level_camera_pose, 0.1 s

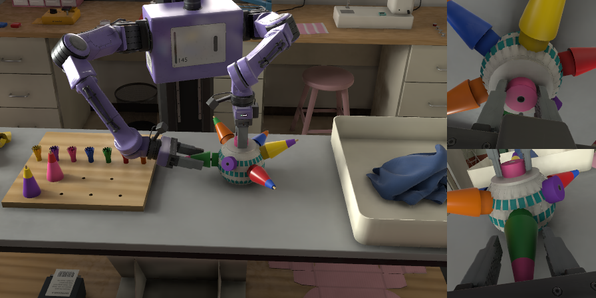R -71 875 1336, 96 27 2, 2 0 -100, 56. L 55 808 1336, 0 100 0, 7 0 -100, 40. Base. Camera 940, 0 53 85, 100 0 0
R482719584596527502502500400056 L514702584500600500507500400040 B500500500

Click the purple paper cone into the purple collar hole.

R476717584596529504504500400056 L513703584499600500508500400032
